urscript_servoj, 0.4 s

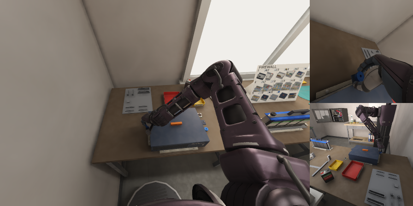R joints 97 25 -141 113 19 -38 102, 456 -41 101, 0 -1 -100, 84 54 -1, 28, tips 12 19 105, 20 59 106, 5 60 105, -8 34 55, -18 32 49. Torso joints 768. Base. Head -12 48. Camera 128 -18 668, 65 -14 -74, -21 -98 0
servoj([1.6981, 0.4408, -2.4558, 1.9724, 0.3241, -0.6575, 1.7819])
rq_move(167)
set_thumb([0.012, 0.019, 0.105])
set_index([0.020, 0.059, 0.106])
set_middle([0.005, 0.060, 0.105])
set_ring([-0.008, 0.034, 0.055])
set_little([-0.018, 0.032, 0.049])
set_torso([0.768])
set_base([0.000, 0.000, 0.0000])
set_head([-0.2106, 0.8366])

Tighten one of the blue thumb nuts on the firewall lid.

servoj([1.6448, 0.5466, -2.3713, 1.8578, 0.5565, -0.3188, 1.1246])
rq_move(166)
set_middle([0.005, 0.059, 0.105])
set_little([-0.018, 0.033, 0.049])
set_torso([0.770])
set_base([0.000, 0.000, 0.0001])
